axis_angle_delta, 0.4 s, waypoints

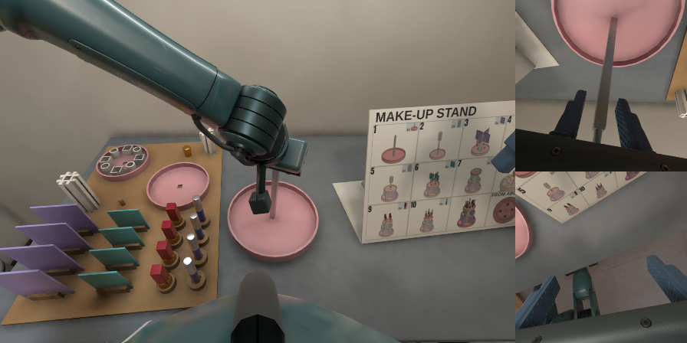R 302 -351 319, -1 -1 -100, -16 -99 1, 110. L 440 -38 190, 54 -21 -82, 37 93 0, 38. Base. Camera 111 0 499, 71 0 -70, 0 -100 0

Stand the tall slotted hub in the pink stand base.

right position: 0.0 0.0 0.0
left position: 0.0 0.5 6.1; rotation: 0.57 0.82 -0.01 0.1
base: 0.0 0.0 0.0
